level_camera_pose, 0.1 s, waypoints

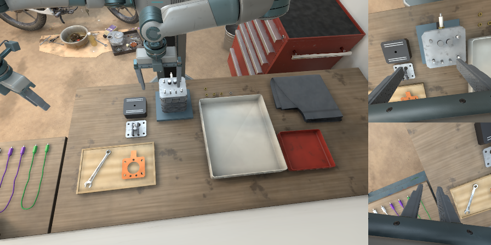R -513 586 356, 0 100 0, 91 0 -41, 33. L -80 594 458, 0 100 -2, 99 1 10, 128. Base. Camera 813, 2 90 44, 100 -2 0
R372646339500600500591500459033 L480649365500600498599501510128 B500500500

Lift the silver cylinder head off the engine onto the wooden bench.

R371646339500600500591500459033 L489649371500600500599500512128
